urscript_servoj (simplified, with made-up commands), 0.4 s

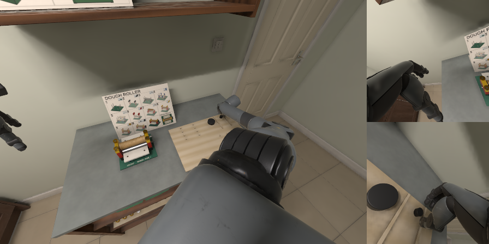R joints -24 57 13 68 42 -35 13, 284 -807 55, -16 -20 -97, 80 -60 -1, 35, tips 17 21 123, 26 72 125, 6 72 124, -13 40 66. L joints 92 57 -67 92 -107 79 -124, 604 58 431, 0 0 -100, -100 0 0, 96, tips 17 13 122, 29 -106 123, 6 -107 125, -18 -107 121. Torso joints 756. Base. Head -53 47. Camera 98 -63 711, 41 -54 -73, -80 -61 0
right: servoj([-0.4109, 0.9981, 0.2308, 1.1944, 0.7334, -0.6043, 0.2310])
right: rq_move(162)
right: set_thumb([0.017, 0.021, 0.123])
right: set_index([0.026, 0.072, 0.125])
right: set_middle([0.006, 0.072, 0.124])
right: set_ring([-0.013, 0.040, 0.066])
left: servoj([1.6062, 1.0026, -1.1681, 1.6044, -1.8734, 1.3794, -2.1660])
left: rq_move(0)
left: set_thumb([0.017, 0.013, 0.122])
left: set_index([0.029, -0.106, 0.123])
left: set_middle([0.006, -0.107, 0.125])
left: set_ring([-0.018, -0.107, 0.121])
set_torso([0.756])
set_base([0.000, 0.000, 0.0000])
set_head([-0.9203, 0.8202])

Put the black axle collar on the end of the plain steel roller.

right: servoj([-0.3903, 0.9704, 0.2148, 1.1636, 0.7131, -0.5680, 0.2294])
right: set_index([0.026, 0.073, 0.125])
left: servoj([1.6065, 1.0014, -1.1683, 1.6033, -1.8736, 1.3797, -2.1661])
set_base([0.000, 0.000, -0.0002])
